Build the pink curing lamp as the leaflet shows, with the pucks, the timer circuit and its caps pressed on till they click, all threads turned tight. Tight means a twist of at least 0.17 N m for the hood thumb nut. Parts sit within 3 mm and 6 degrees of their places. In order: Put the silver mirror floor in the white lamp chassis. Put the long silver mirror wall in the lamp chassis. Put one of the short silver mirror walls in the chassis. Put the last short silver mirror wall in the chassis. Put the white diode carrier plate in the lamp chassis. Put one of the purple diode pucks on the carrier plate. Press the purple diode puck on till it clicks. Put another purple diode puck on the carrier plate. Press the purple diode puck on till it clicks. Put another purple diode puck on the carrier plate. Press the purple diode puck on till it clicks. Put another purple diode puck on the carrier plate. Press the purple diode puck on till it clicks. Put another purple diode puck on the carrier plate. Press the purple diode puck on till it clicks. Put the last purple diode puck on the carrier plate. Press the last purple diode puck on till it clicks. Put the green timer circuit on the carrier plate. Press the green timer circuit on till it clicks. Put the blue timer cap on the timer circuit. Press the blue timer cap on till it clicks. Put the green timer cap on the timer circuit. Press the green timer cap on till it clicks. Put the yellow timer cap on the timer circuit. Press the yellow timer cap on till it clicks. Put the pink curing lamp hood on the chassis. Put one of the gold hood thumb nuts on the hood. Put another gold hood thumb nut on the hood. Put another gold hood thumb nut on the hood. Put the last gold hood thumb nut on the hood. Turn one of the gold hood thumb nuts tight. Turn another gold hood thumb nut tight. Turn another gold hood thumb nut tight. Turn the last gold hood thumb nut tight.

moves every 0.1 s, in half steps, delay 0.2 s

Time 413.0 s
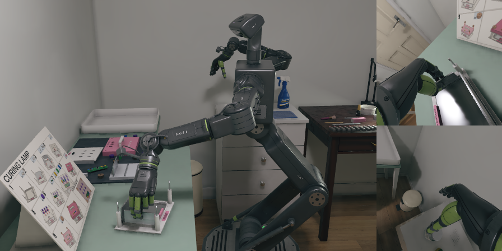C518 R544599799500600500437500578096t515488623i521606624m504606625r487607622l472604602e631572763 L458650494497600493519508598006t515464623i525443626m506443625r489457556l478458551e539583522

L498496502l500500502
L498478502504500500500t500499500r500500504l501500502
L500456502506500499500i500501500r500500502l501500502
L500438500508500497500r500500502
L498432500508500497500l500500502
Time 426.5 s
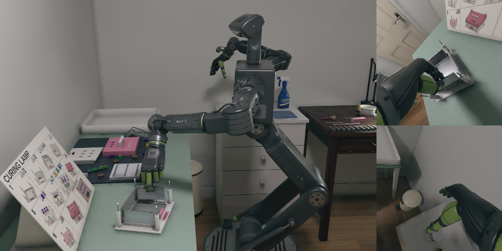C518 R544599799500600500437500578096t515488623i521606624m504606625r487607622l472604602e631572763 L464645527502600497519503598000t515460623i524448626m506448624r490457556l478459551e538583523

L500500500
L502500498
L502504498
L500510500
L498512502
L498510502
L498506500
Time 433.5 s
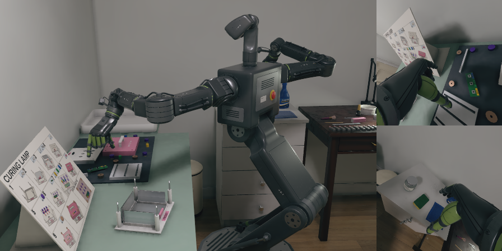C518 R614599781500600500483500599096t515488623i521606624m504606625r487607622l472604602e672572707 L411632583500600501565500576071t515512623i515394624m506457574r490459566l479461560e474579541

L458500569502532498500t500486500i500515496
L449498584502540498500t500488496i501513485
L441500597504546498500t500489490i501511485
L437500607504550500500t500488484i501510489
L434498611504552500500t501490486i501509496
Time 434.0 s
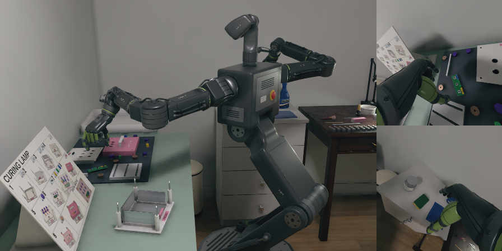C518 R614599781500600500483500599096t515488623i521606624m504606625r487607622l472604602e672572707 L401632600501600503583497556042t515494622i516419615m506457574r490459566l479461560e465589552

L434500611504552498500t501489491i501506499e459524577
L439506603504548498500t501490497i501505500
L448518588504542498500t500497499i501505499
L463544561502530500500t500490497i502514494m500500498r500500498l500499498
L477564536502518500500t500499500i500501500m501500500r500501500l500499500
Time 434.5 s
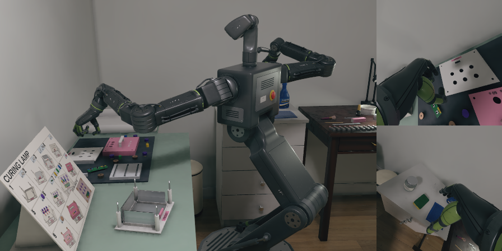C518 R614599781500600500483500599096t515488623i521606624m504606625r487607622l472604602e672572707 L384633629505600505599494512019t517477606i517430608m506457574r490459566l479461560e455596573

L491564515502508500500t500498500i499498501m500500501
L498550502t501501501i499493503m500500501l500500501
L500528498500500502500
hold
L500500500
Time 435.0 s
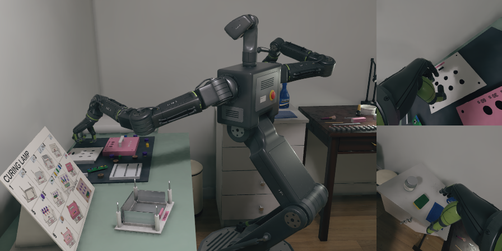C518 R614599781500600500483500599096t515488623i521606624m504606625r487607622l472604602e672572707 L380647637506600505600494499014t517474606i517433607m506457574r490460566l479460559e455602578

hold
hold
L500500498
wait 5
L500498498
hold
hold
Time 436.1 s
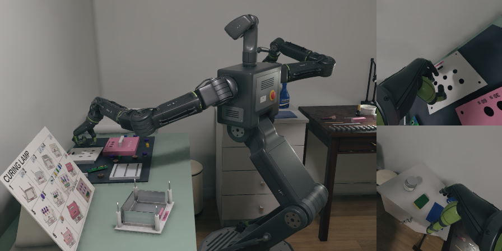C518 R614599782500600500483500599096t515488623i521606624m504606625r487607622l472604602e672572707 L380648636506600505600494499015t518474606i517432608m506457574r490460566l479460559e455602577

L502500500
hold
L500502500
L500518504
L499534508500502500500
L499538510
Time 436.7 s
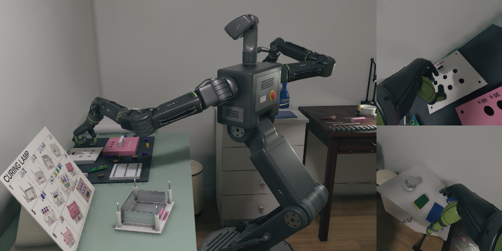C518 R614599781500600500483500599096t515488623i521606624m504606625r487607622l472604602e672572707 L380648636506600505600494499015t518474606i517432608m506457574r490460566l479460559e455602578

L499532508
L500522504
L500514500
L500512498
L500512498
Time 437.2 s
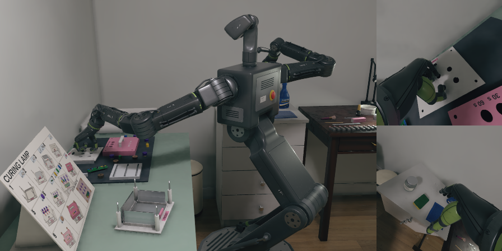C518 R614599782500600500483500599096t515488623i521606624m504606625r487607622l472604602e672572707 L380657638506600505600494499015t518474606i517432608m506457574r490460566l479460559e456605580

L500510498
L500508500
L500508500
hold
hold
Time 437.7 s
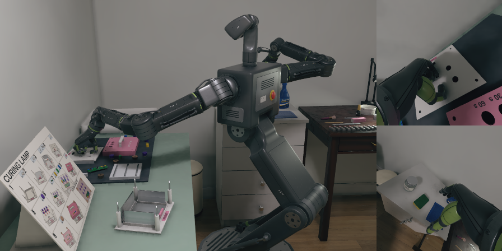C518 R614599781500600500483500599096t515488623i521606624m504606625r487607622l472604602e672572707 L380659638505600505600495499014t518474606i517432607m506457574r490460566l479460559e456606580

Lt500496500i500504501
hold
Lt500496500i500504501
L502506498i500504501
Lt500503500i501504500
Lt500502500i500501500
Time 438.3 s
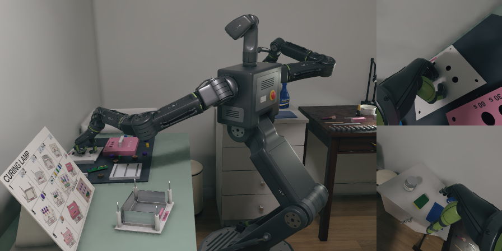C518 R614599782500600500483500599096t515488623i521606624m504606625r487607622l472604602e672572707 L380659638505600505600495499009t518470606i518436608m506457574r490460566l479460559e456606580

Lt501489495i502511494m500500498r500499499l500500499
Lt503476488i505521486m500500497r500500497l500500497
Lt504469480i507528478m500500497l501500497
Lm500500497r500500497
Lt504468479i507530477m500500497r500500497l501499498
L500506498i507530476m500500497l500500498
L500504500m500500497r500500497l500500498
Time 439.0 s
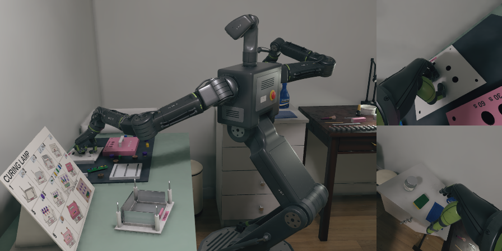C518 R614599782500600500483500599096t515488623i521606624m504606625r487607622l472604602e672572707 L380659638505600505600495498008t518469606i518436608m506457570r491460562l479460556e456606580

L498500500t504470478m500500497l500500498
L498496500m500500497r500499497l500499498
L500492500
L500484500m500499498r499499498l500499498
L500476500
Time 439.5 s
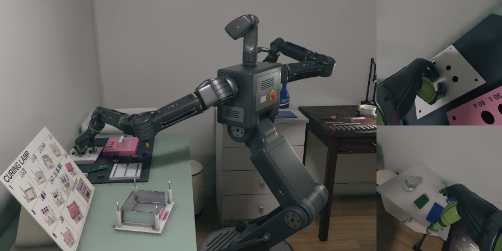C518 R614599782500600500483500599096t515488623i521606624m504606625r487607622l472604602e672572707 L380659638506600505600494499007t518468607i518435608m506457565r491460558l479459553e456606580

L500470500
L500458498502502500500i507532475m500499499r500498499l500499499
L500446498504500500500e497476488
L500432498506500501500e495472488
L504420498508500501500e495472486
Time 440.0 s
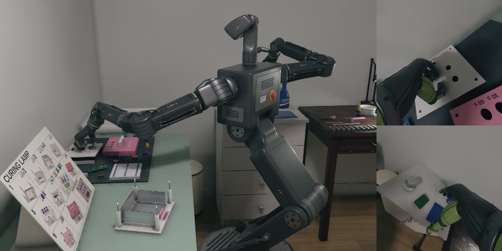C518 R614599782500600500483500599096t515488623i521606624m504606625r487607622l472604602e672572707 L380651638506600506600494498008t518468607i518435608m506455563r490458556l478458551e455602578

L519414494508500501500
L539420491508500499500
L565448486
L586476481502500500500
L594494480
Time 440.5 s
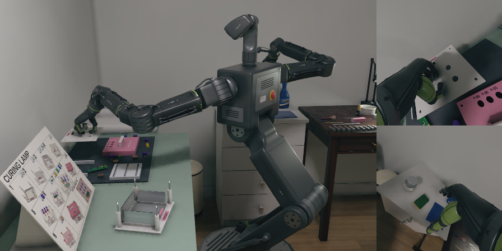C518 R614599782500600500483500599096t515488623i521606624m504606625r487607622l472604602e672572707 L386630637506599513600495498008t518468607i518435608m506455563r490457556l478458551e457596569

L594500480
L588502482
L578500485
L561500489
L543500492
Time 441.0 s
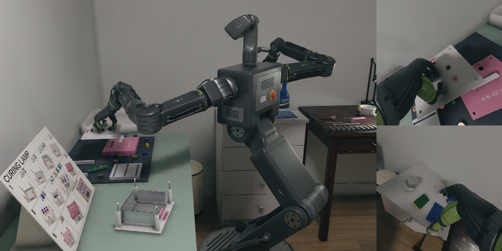C518 R614599781500600500483500599096t515488623i521606624m504606625r487607622l472604602e672572707 L411629631505599513600495498008t518468607i518435608m506455563r490457556l478458551e465590553

L522500496
hold
hold
hold
hold
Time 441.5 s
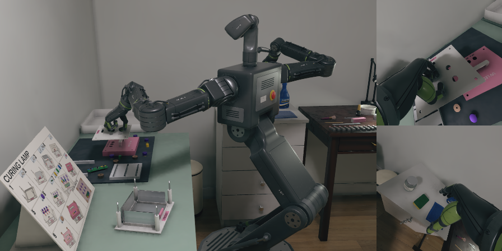C518 R614599781500600500483500599096t515488623i521606624m504606625r487607622l472604602e672572707 L419629629506599513600495498008t518468607i518435608m506455563r490457556l478458551e467588550

L500498500
hold
B503497499
B511488498
B519478496
B522473495
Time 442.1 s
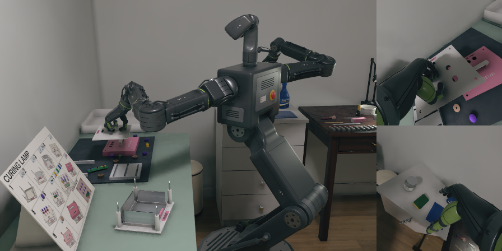C518 R614598782500600501484499599096t515488623i521606624m504606625r487607622l472604602e672572710 L419629631506599514600494498008t518468607i518435608m506455563r490457556l478458551e466588553

B519478496
B509490498
hold
hold
hold
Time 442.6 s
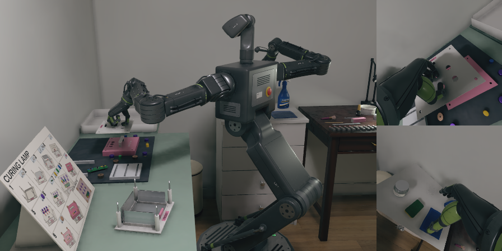C518 R615600797500600499485501599096t515488623i521606624m504606625r487607622l472604602e672572720 L418629648506599512600494496008t518468607i518435608m506455563r490457556l478458551e465588565

hold
hold
hold
hold
hold
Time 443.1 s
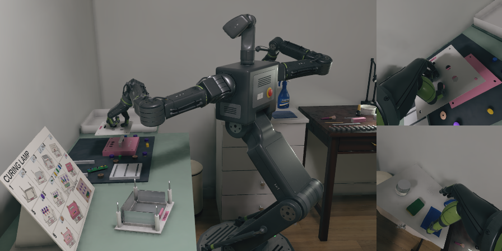C518 R616599795500600500485500599096t515488623i521606624m504606625r487607622l472604602e672572719 L419629646506599513600494496008t518468607i518435608m506455563r490457556l478458551e465588565

hold
L503498484500490500500
L507498468500478500500
L510498455500470500500
L511498447500466500500
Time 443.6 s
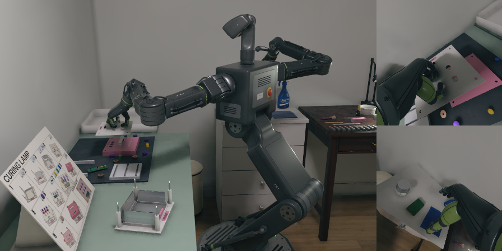C518 R616599794500600500485500599096t515488623i521606624m504606625r487607622l472604602e672572719 L419629642505599513600494504008t518468607i518435608m506455563r490457556l478458551e466587563

L511500445500464500500
L513500445500464500500
L513498445500464500500
L513498445500464500500
L515498445500464500500
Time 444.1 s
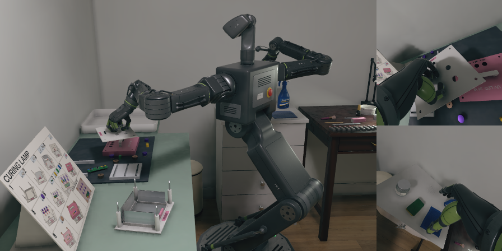C518 R616599794500600500485500599096t515488623i521606624m504606625r487607622l472604602e672572719 L422629627500599515593494537008t518468607i518435608m506455563r490457556l478458551e472579556

L515498445498462498500
L515500445500462498500
L515500445500464500500
L517498445498464500500
L517498447498464500500
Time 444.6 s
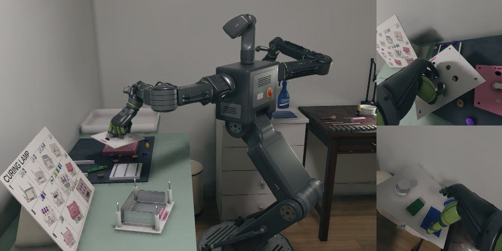C518 R616599794500600500485500599096t515488623i521606624m504606625r487607622l472604602e672572719 L427629611495599514574494567008t518468607i518435608m506455563r490457556l478458551e479571552

L519500447500464500500
L519500445500464500500
L519498447500464500500
L521498448500464498500
L521498446500464498500
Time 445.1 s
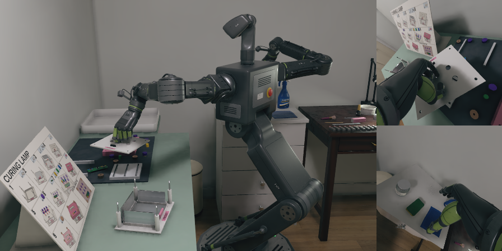C518 R616599794500600500485500599096t515488623i521606624m504606625r487607622l472604602e672572719 L432630596491599512546494588008t518468607i518435608m506455563r490457556l478458551e485563548

L521498446500464500500
L521498448500464500500
L523498448498464500500
L523500448498464498500
L523500448500464498500
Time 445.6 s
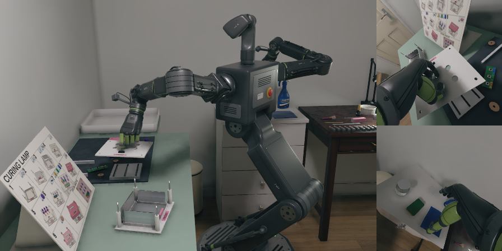C518 R616599794500600500485500599096t515488623i521606624m504606625r487607622l472604602e672572720 L438630580487599508514493599008t518468607i518435608m506455563r490457556l478458551e493556546

L523498446500462500500
L523498446500462500500
L523498448500464500500e525490494
L525498448498464500500e525492494
L525498448498464500500
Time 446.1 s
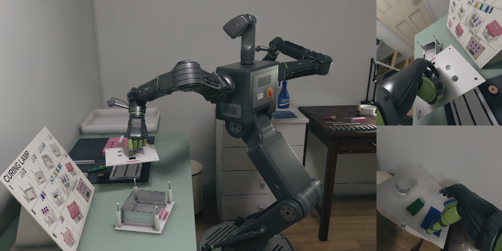C518 R616599794500600500485500599096t515488623i521606624m504606625r487607622l472604602e672572720 L444630565486599504478493597008t518468607i518435608m506455563r490457556l478458551e500552545

L525498448500464498500
L525498446500464498500
L525498448500464500500
L525498448500464500500
L525498448500464500500
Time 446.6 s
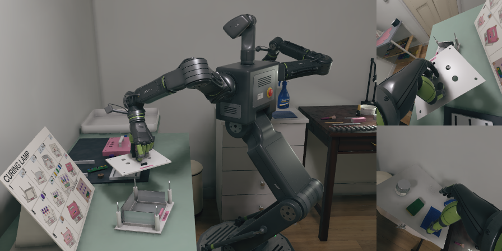C518 R616599794500600500485500599096t515488623i521606624m504606625r487607622l472604602e672572720 L451630550486599499446493584008t518468607i518435608m506455563r490457556l478458551e506549544

L525498448498464500500
L525498448498464498500
L525498446500464498500
L525498446500464500500
L527498448500464500500
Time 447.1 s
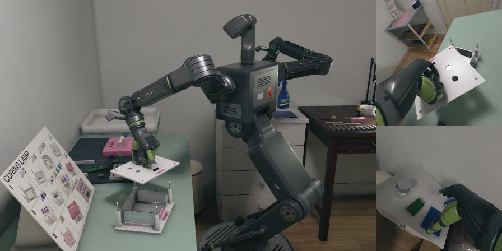C518 R616599794500600500485500599096t515488623i521606624m504606625r487607622l472604602e672572720 L458630534488599494421494561008t518468607i518435608m506455563r490457556l478458551e510547543

L527498448500464500500
L524500450498464500500e506510495
L522504458498468498500
L512518473500480498500
L505530486500492500500
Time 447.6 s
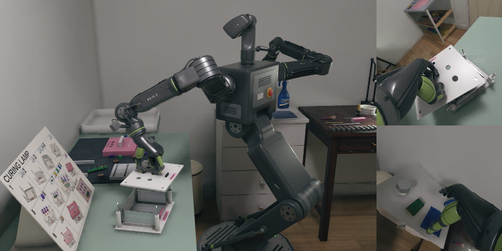C518 R616599794500600500485500599096t515488623i521606624m504606625r487607622l472604602e672572720 L465631520490599490405494531008t518468607i518435608m506455563r490457556l478458551e512549542

L500522498498498500500
L500506502
L500498502500500500500
hold
L500498502
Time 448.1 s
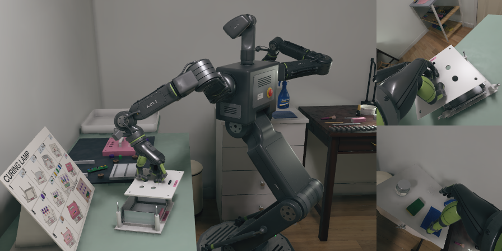C518 R616599794500600500485500599096t515488623i521606624m504606625r487607622l472604602e672572720 L466636518491599490404494527008t518468607i518435608m506455563r490457556l478458551e510551542

hold
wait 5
L498496504
hold
hold
hold
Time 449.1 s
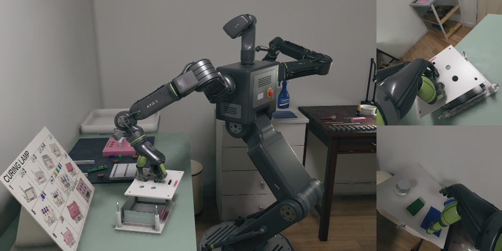C518 R616599794500600500485500599096t515488623i521606624m504606625r487607622l472604602e672572720 L466636518491599490404494527008t518468607i518435608m506455563r490457556l478458551e510551542

L488500495
L475504486
L470508479
L470508479
L473506482498498500500
L479502486
